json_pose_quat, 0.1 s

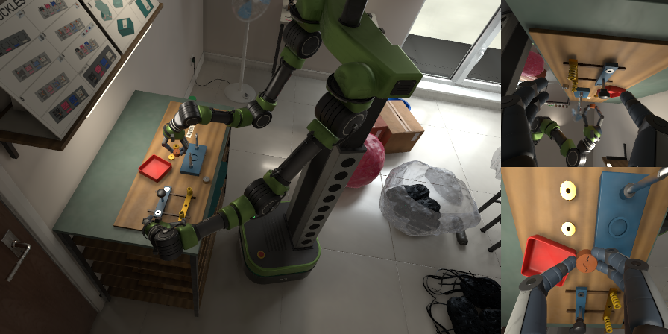R 602 -81 992, -1 -1 -100, -99 15 1, 22, tips 0 -19 144, 12 18 146, -12 23 147. L 645 282 1004, -22 -68 -70, 95 -30 0, 107, tips 0 63 145, 12 -61 146, -12 -61 147. Base. Camera 558 919 2082, -19 -62 -76, -98 17 11
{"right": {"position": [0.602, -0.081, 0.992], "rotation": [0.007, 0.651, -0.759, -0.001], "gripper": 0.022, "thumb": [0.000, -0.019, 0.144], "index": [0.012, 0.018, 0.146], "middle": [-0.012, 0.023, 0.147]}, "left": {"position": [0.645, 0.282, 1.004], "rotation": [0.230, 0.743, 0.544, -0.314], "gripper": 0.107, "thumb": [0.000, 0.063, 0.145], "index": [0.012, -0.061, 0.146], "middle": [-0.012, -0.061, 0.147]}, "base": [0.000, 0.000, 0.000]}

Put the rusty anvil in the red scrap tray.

{"right": {"position": [0.663, -0.063, 0.980], "rotation": [0.004, 0.695, -0.719, -0.003], "gripper": 0.007, "thumb": [0.000, -0.004, 0.139], "index": [0.012, 0.007, 0.142], "middle": [-0.012, 0.008, 0.142]}, "left": {"rotation": [0.230, 0.743, 0.544, -0.313], "thumb": [0.000, 0.064, 0.145]}}
